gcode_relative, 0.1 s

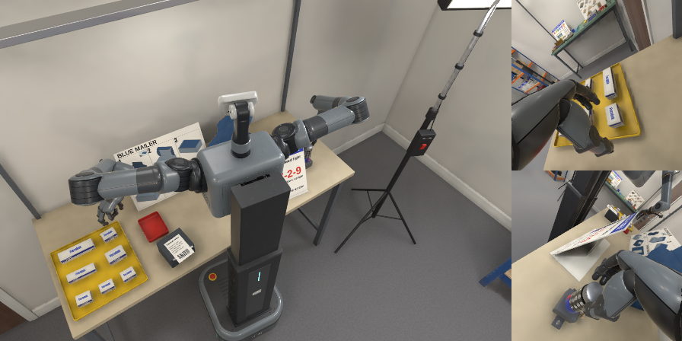R 274 -498 1009, 1 -1 -100, -20 98 -1, 45, tips 17 16 124, 26 77 125, 6 77 124, -13 40 67. L 279 490 996, 0 0 -100, 48 -88 0, 71, tips 17 -3 124, 27 -90 125, 6 -90 125, -13 -40 67. Base. Camera -695 363 2290, 56 -32 -76, -44 -89 5

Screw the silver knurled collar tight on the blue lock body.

T1 G91 G1 X0.0 Y-0.6 Z0.1 A-0.1 B0.1 C11.8 S44.5
T2 G91 G1 X0.0 Y0.0 Z0.0 A0.0 B0.0 C0.0 S71.0
